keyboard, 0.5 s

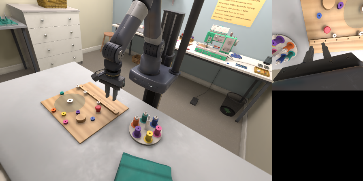R -62 436 530, -1 100 -1, -89 -1 46, 30. Base. Camera 546, 8 58 81, 99 -14 0

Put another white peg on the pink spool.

> a64 f32 w36 e8 l1
